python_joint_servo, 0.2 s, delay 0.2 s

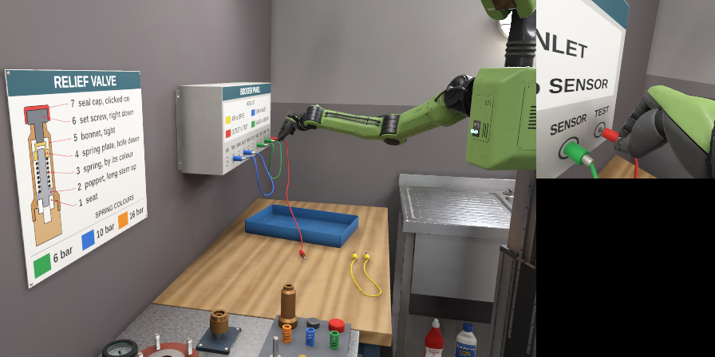R joints 20 64 67 -57 93, 495 -773 350, 47 -44 -76, -9 -89 45, 0, tips 17 36 125, 16 53 126, 6 45 64, -10 42 57. Torso joints 847. Base. Camera 798 1073 599, -13 -97 -22, -99 14 1
arm.servo_j([0.356, 1.119, 1.177, -0.997, 1.617])
arm.gripper.move(0.000)
arm.move_thumb(0.017, 0.036, 0.125)
arm.move_index(0.016, 0.053, 0.126)
arm.move_middle(0.006, 0.045, 0.064)
arm.move_ring(-0.010, 0.042, 0.057)
torso.move(0.847)
base.move(0.000, 0.000, 0.000)

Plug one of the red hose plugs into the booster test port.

arm.servo_j([0.420, 1.087, 1.137, -0.983, 1.576])
arm.move_thumb(0.017, 0.053, 0.119)
arm.move_index(0.019, 0.037, 0.119)
arm.move_middle(0.006, 0.044, 0.066)
arm.move_ring(-0.010, 0.042, 0.059)
